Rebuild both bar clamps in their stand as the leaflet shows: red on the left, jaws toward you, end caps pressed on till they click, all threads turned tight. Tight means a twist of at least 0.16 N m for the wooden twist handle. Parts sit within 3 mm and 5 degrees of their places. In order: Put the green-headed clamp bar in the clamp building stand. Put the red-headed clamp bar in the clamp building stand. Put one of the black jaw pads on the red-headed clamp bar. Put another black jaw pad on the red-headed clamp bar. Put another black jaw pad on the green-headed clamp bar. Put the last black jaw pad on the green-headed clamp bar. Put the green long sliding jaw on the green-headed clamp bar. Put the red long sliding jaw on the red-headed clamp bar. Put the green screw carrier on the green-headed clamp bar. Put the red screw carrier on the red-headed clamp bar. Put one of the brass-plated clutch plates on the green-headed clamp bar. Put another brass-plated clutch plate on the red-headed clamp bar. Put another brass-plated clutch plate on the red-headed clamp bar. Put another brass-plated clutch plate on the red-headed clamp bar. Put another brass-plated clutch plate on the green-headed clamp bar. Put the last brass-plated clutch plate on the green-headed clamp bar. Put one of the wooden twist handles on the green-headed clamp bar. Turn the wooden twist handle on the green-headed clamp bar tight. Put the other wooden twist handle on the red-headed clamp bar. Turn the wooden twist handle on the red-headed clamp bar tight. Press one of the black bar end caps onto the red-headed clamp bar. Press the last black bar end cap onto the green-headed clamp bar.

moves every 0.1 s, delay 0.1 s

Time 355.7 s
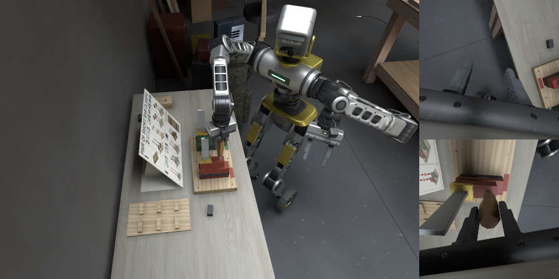C548 R511720442500600499595500532033e513649513 L591696402482591462410500544053e667676423

R500502500500525500500e525487494
R500502500500515500500
hold
R499501500500501500500
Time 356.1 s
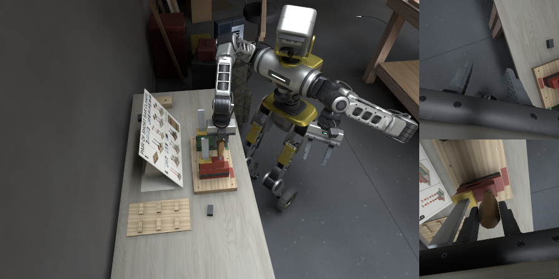C548 R511720442500600499600500503033e519645512 L591696402482591462410500544053e667677423

hold
hold
R500502500500499500514
hold
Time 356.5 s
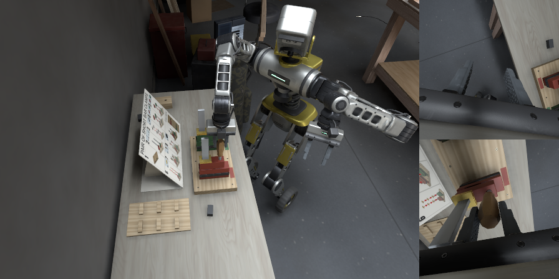C548 R511720442500600499600500502038e520645512 L591696402482591462410500544053e667677423

hold
hold
R500500500500495500500
R501500499500475500500e487507502
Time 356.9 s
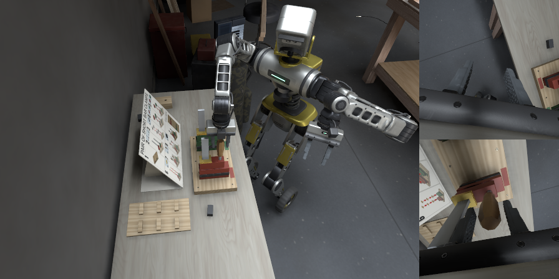C548 R511721442500600499600500504047e519645512 L591696402482591462410500544053e667677423

R501500499500455500500e479512503
R499499499500447500500e477515504
R499499500500446501500
R500500500500446500500
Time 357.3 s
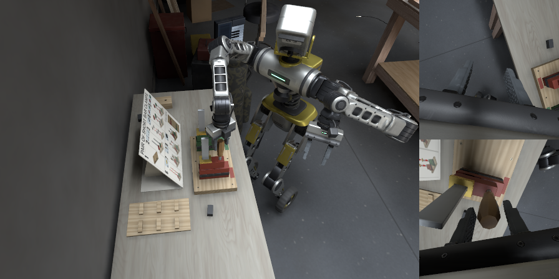C548 R511721442500600500577500563047e512650513 L591696402482591462410500544053e667676423

R501500500500445500500
R500500500500445500500
R500500500500445500500
R500500500500446500500
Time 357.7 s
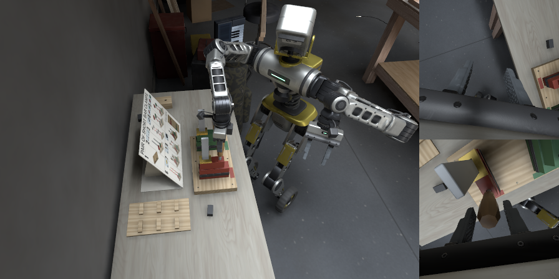C548 R511721442500600500506500600047e508654513 L591696402482591462410500544053e667676423

R500500500500446500500
R500500500500445500500
R500500500500445500500
R500500500500445500500
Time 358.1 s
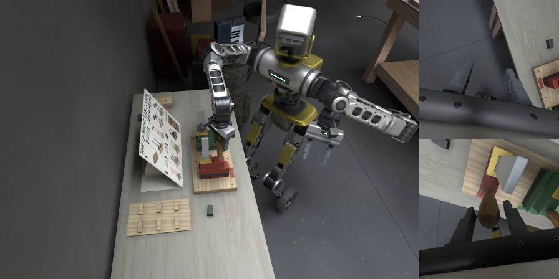C548 R511721442500600500431500573047e505658513 L591696402482591462410500544053e667676423

R500500500500445500500
R500500500500445500500
R500500500500445500500
R500500500500446500500e498504500
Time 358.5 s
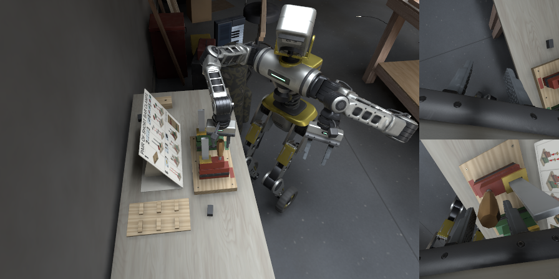C548 R511721442500600501400500499047e503661513 L591696402482591462410500544053e667676423

R500500500500446500500
R500500500500445500500
R500500500500445500500
R500499500500445500500
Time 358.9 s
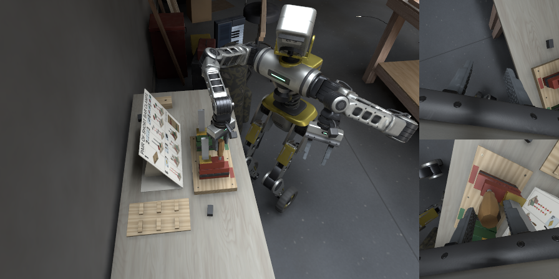C548 R511720442500600500432500426047e502663513 L591696402482591462410500544053e667676423

R500500500500445500500
R500500500500445500500
R500500500500451500500
R500500500501471500500
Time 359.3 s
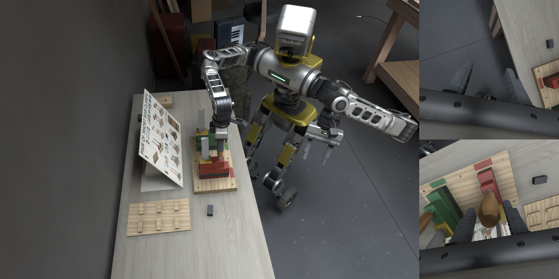C548 R511720442499600500507500400047e501666514 L591696402482591462410500544053e667676423

R500500500501490500500
R500500500500498500500
hold
hold
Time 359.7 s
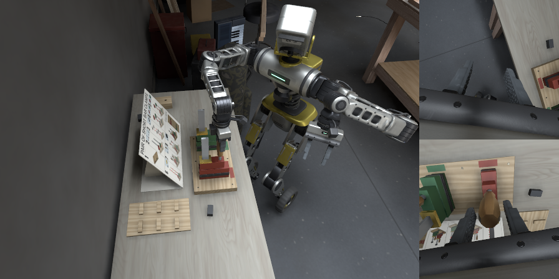C548 R511720442499600500524500403047e500667513 L591696402482591462410500544053e667676423

R500500500500501500460
R500500500500501500460
R500500500500500500462
hold
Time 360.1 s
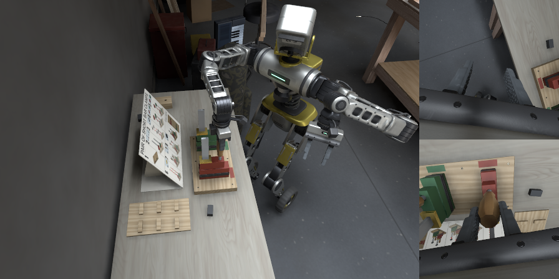C548 R511720442499600500524500403033e500667513 L591696402482591462410500544053e667676423

R500500500500506500500e502496500
R500500500500527500500
R500500500500548500500
R500500500500557500500
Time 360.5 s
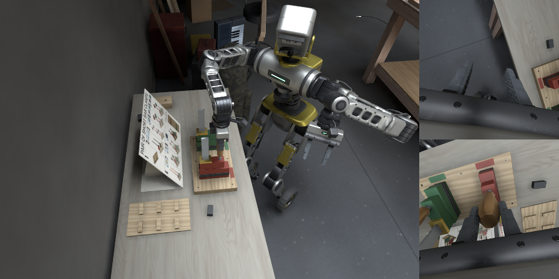C548 R511720442500600500497500400033e501666513 L591696402482591462410500544053e667677423

R500500500500559500500
R500500500500560500500
R500500500500560500500e503492501
R500500500500559500500
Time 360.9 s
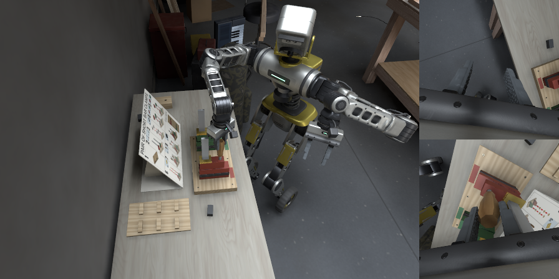C548 R511720442500600500421500439033e502664513 L591696402482591462410500544053e667677423

R500500500500559500500
R500500500500560500500
R500500500500560500500
R500500500500559500500e506490500
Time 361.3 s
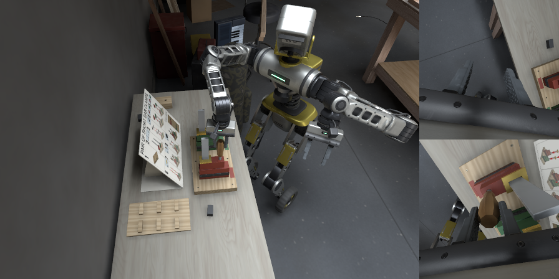C548 R511721442500600500403500523033e503661514 L591696402482591462410500544053e667676423

R500500500500559500500
R501500500500559500500
R500500500500560500500
R500500500500560500500
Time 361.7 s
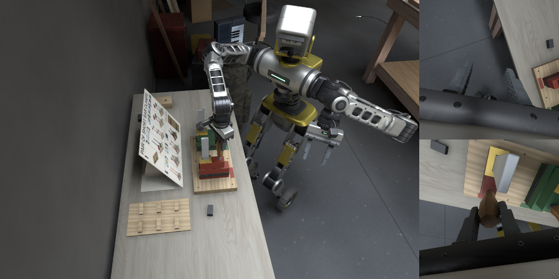C548 R511721442500600500456500590033e505657514 L591696402482591462410500544053e667677423

R500500500500559500500
R500500500500559500500
R500500500500560500500
R500500500500560500500e511489498
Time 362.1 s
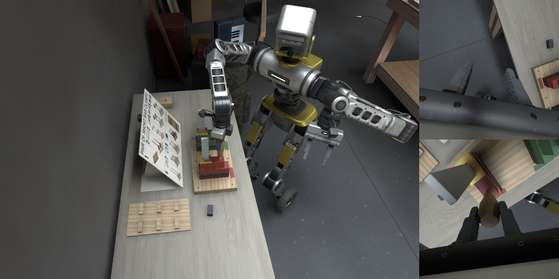C548 R511721442500600499542501591033e508654514 L591696402482591462410500544053e667677423

R500500500500556500500
R500500500500544500500
R500500500500533500500
R500500500500528500500
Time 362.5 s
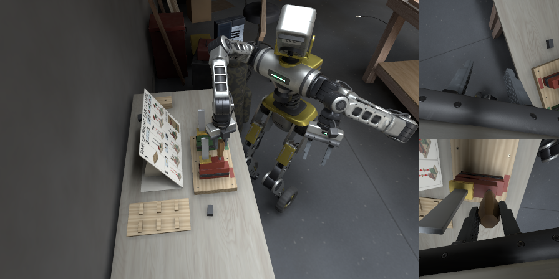C548 R511721442500600499592500538033e512650513 L591696402482591462410500544053e667676423

R501501500500527500500e516490496
R500500500500519500500e521488495
hold
R500500500500501500500
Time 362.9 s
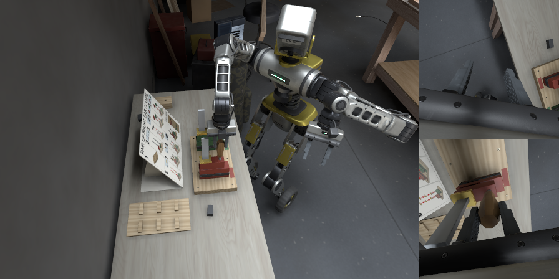C548 R511721442500600499600500507033e518646512 L591696402482591462410500544053e667676423

hold
R500500500500500500514
hold
hold
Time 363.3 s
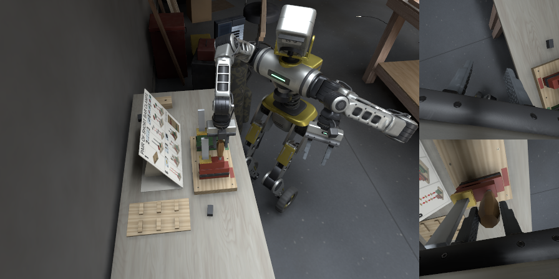C548 R511721442500600499600500507047e518646511 L591696402482591462410500544053e667676423

hold
hold
R500500500500484500500e492504502
R500500500500462500500
R500500500500449500500e480513504
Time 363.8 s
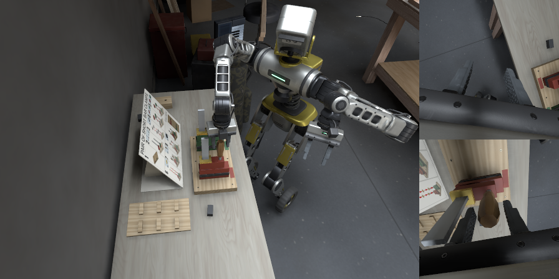C548 R511721442500600499597500524047e517647512 L591696402482591462410500544053e667676423

R500500500500445500500
R499500500500445500500
R500500500500445500500
R500500500500445500500
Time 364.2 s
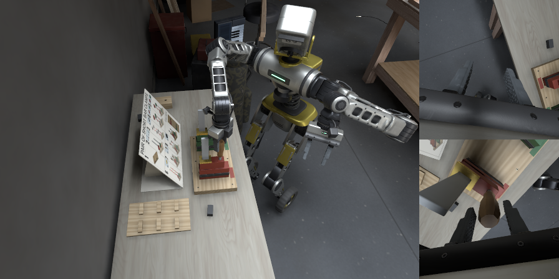C548 R511721442500600500550500587047e510652513 L591696402482591462410500544053e667676423

R500500500500446500500
R500500500500446500500
R500500500500445500500
R500501500500445500500
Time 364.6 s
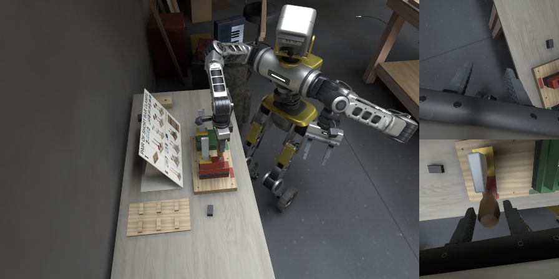C548 R511721442501600500471500596047e507656513 L591696402482591462410500544053e667676423

R500501500500445500500
R500500500500445500500
R500500500500445500500
R500500500500446500500e497505500
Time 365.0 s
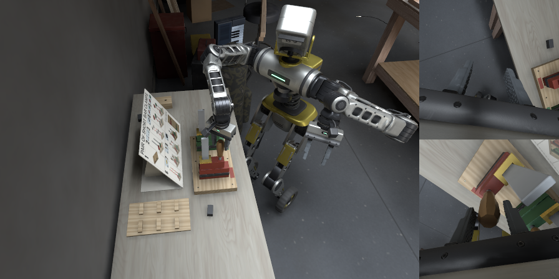C548 R511721442500600501410500543047e504660513 L591696402482591462410500544053e667676423

R500500500500446500500
R501500500500445500500
R500500500500445500500
R500500500500445500500
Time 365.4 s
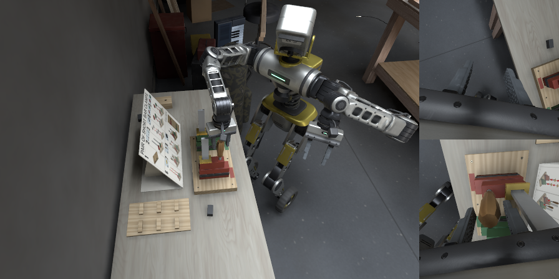C548 R511721442500600501407500464047e503662513 L591696402482591462410500544053e667676423

R500500500500445500500
R500500500500445500500e498504500
R500501500500446500500
R500500500500446500500
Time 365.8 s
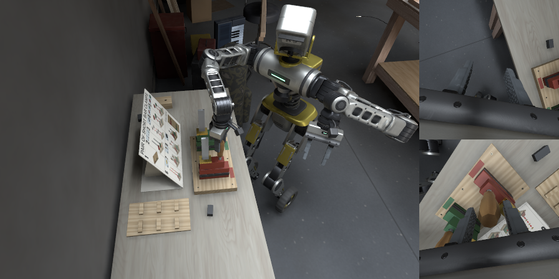C548 R511721442499600500463500407047e501665513 L591696402482591462410500544053e667676423

R500500500500446500500
R500500500500461500500
R500500500500483500500
hold
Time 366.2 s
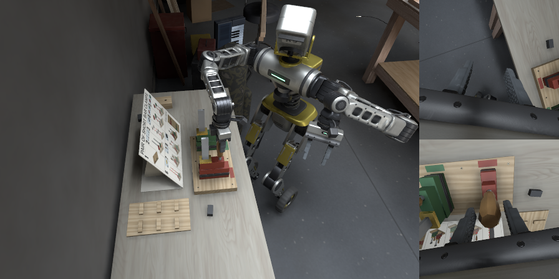C548 R511721442499600500527500404047e500667514 L591696402482591462410500544053e667676423

R500500500
R500500500501501500460
R500500500501500500460
R500500500500500500460
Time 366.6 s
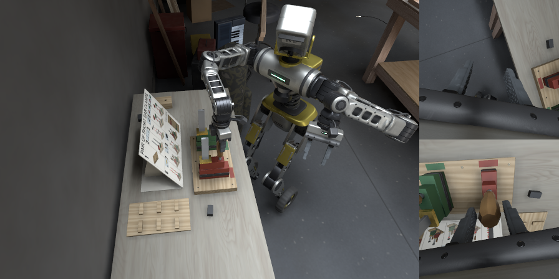C548 R511721442499600500527500404033e500667513 L591696402482591462410500544053e667676423

R500500500500500500490
R500500500500501500490
R500501500500518500490
R500501500500541500500e502494501
R500501500500555500500
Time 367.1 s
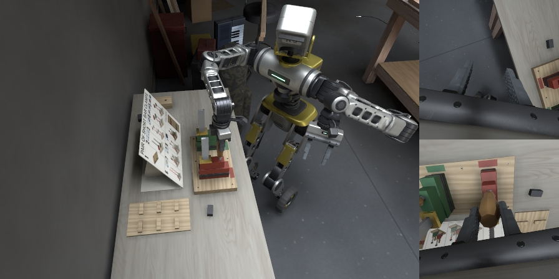C548 R511721442499600500517501401033e501667513 L591696402482591462410500544053e667676423

R500501500500559500500
R500501500500560500500
R500501500500559500500
R500501500500559500500
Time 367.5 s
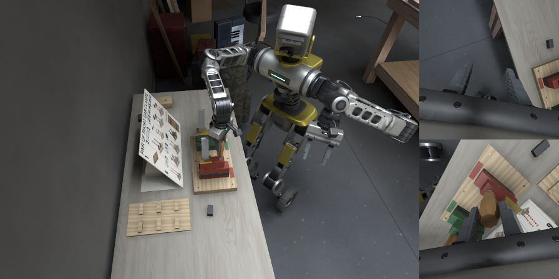C548 R511721442500600501437501422033e502664513 L591696402482591462410500544053e667676423

R500501500500560500500e504491501
R500501500500560500500
R500501500500559500500
R500501500500559500500
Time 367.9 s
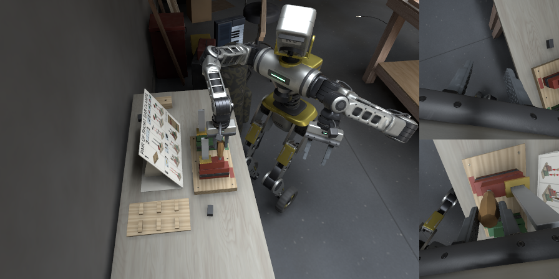C548 R511721442501600500400501500033e503661514 L591696402482591462410500544053e667676423

R500501500500560500500
R500501500501560500500
R500501500501559500500e507491500
R500501500500559500500
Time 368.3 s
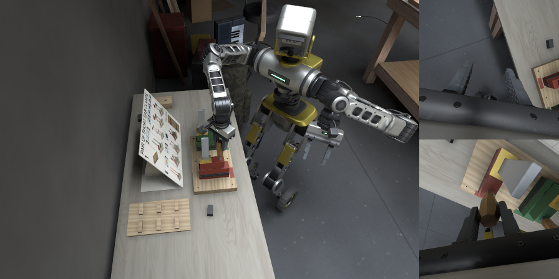C548 R511721442501600500437501578033e505658514 L591696402482591462410500544053e667676423

R500501500500559500500
R500501500501560500500
R500501500501560500500
R500501500500559500500
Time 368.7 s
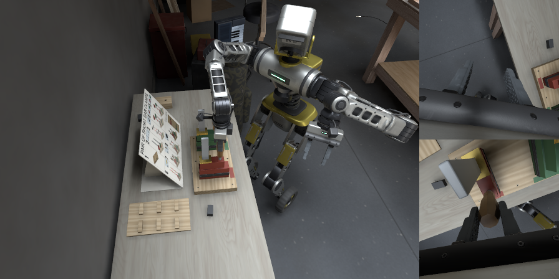C548 R511722442500600499520500598033e508654513 L591696402482591462410500544053e667676423

R500501501500559500500e511489499
R500501500500553500500
R500501500500545500500
R500501500500540500500e511493497
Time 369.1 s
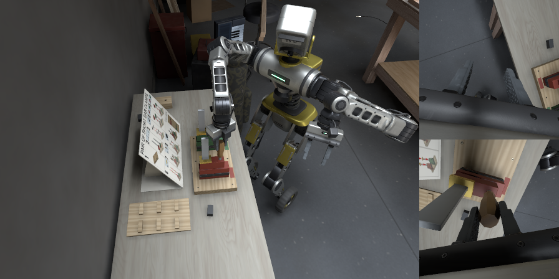C548 R511722442500600499587501549033e512650513 L591696402482591462410500544053e667676423

R500501500500528500500e514491497
R500501500500513500500
hold
hold
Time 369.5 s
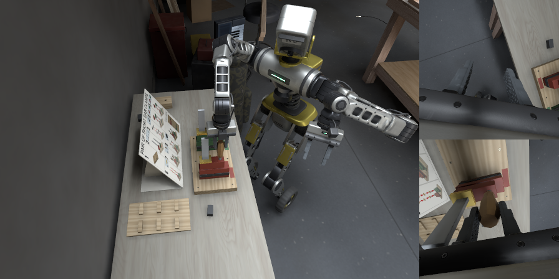C548 R511722442500600499600501510033e516647512 L591696402482591462410500544053e667676423

R500501500500499500514
hold
hold
hold
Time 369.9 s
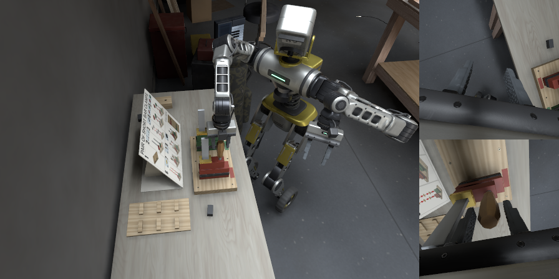C548 R511722442500600499600500510047e516647512 L591696402482591462410500544053e667676423

R500499500500494500500
R500499500500473500500
R500500500500452500500e485510503
R500500500500443500500
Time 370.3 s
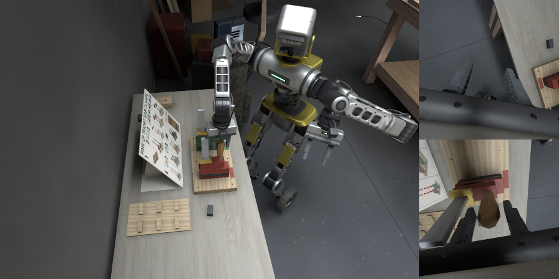C548 R512722442500600499596501527047e515648512 L591696402482591462410500544053e667676423

R499500500500441500500
R500500500500441500500
R500501500500441500500
R500500500500441500500
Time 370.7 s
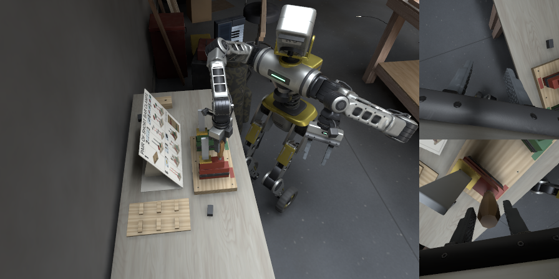C548 R511722442501600499542500591047e509653513 L591696402482591462410500544053e667676423

R500500500500441500500
R500500500500441500500
R500500500500441500500
R500500500500441500500
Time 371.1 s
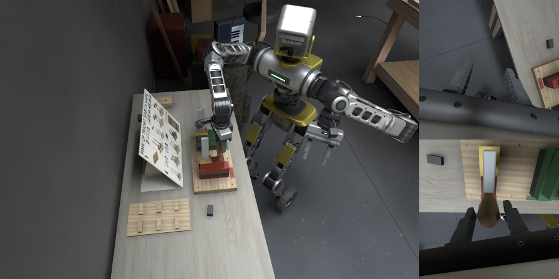C548 R511722442501600500456500590047e505657513 L591696402482591462410500544053e667676423

R500500500500441500500
R500500500500441500500
R500500500500441500500e498504500
R500501500500440500500
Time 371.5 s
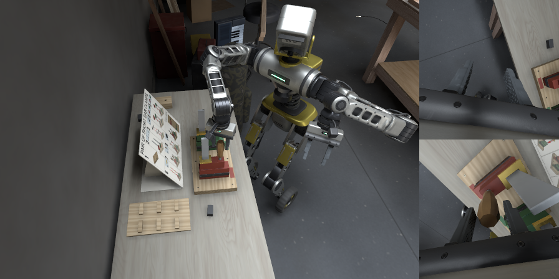C548 R511722442500600501403500523047e503661513 L591696402482591462410500544053e667676423

R500500500500440500500
R500500500500441500500
R500500500500441500500
R500500500500441500500
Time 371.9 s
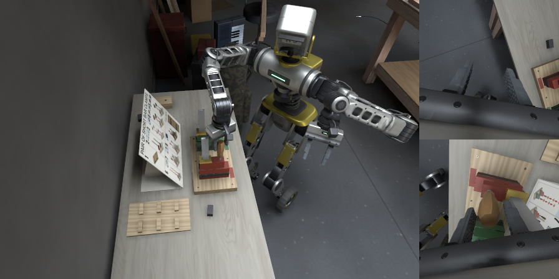C548 R511722442500600501421500439047e502664513 L591696402482591462410500544053e667676423

R500500500500441499500
R500501500500441499500
R500500500500447500500e499502500
R500500500500468500500
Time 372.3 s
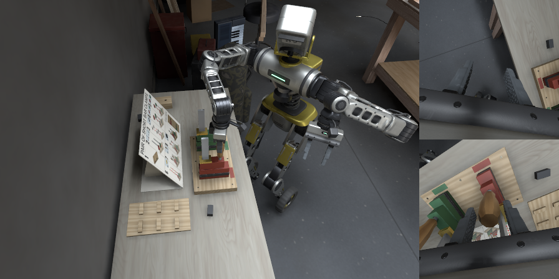C548 R511722442500600500497500400047e500667513 L591696402482591462410500544053e667676423

R500500499500489500500
hold
R500500500500500500500
R500500501500500500460
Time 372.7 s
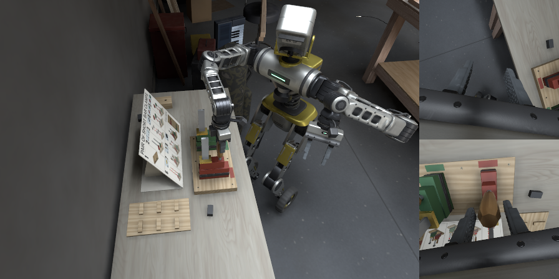C548 R511722442500600500526500403047e501667513 L591696402482591462410500544053e667676423

R500500500500500500460
R500500500500500500460
R500500500500500500490
R500500500500506500490
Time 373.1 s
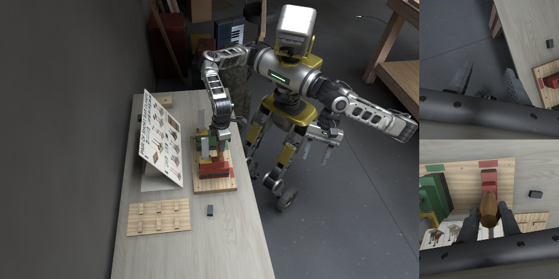C548 R511722442500600500526500403033e501667513 L591696402482591462410500544053e667676423

R500500500500527500490
R500500500500548501500
R500500500500558501500
R500500500500560500500
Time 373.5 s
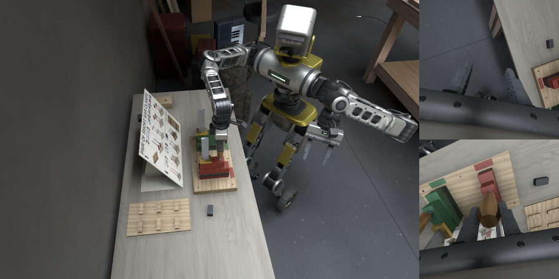C548 R511722442500600501488500401033e501666513 L591696402482591462410500544053e667676423

R500500500500559501500
R500500500500559501500e504491500
R500500500500560500500
R500500501500560500500
